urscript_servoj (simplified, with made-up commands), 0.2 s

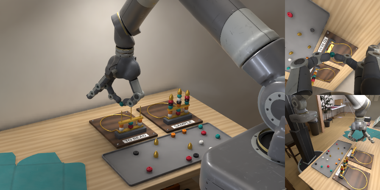R joints -4 53 -19 78 6 59 -55, 723 -86 142, 4 2 -100, 95 31 5, 10, tips 0 -18 158, 30 114 166, 0 15 160, -30 118 163. Torso joints 845. Camera -307 724 782, 68 -60 -42, -65 -76 3
servoj([-0.0659, 0.9322, -0.3278, 1.3548, 0.0997, 1.0222, -0.9576])
rq_move(238)
set_thumb([0.000, -0.018, 0.158])
set_index([0.030, 0.114, 0.166])
set_middle([0.000, 0.015, 0.160])
set_ring([-0.030, 0.118, 0.163])
set_torso([0.845])

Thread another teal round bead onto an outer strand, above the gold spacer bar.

servoj([-0.0635, 0.9314, -0.3234, 1.3583, 0.1042, 1.0139, -0.9604])
rq_move(244)
set_thumb([0.000, -0.017, 0.157])
set_index([0.030, 0.119, 0.161])
set_middle([0.000, 0.014, 0.160])
set_ring([-0.030, 0.119, 0.162])
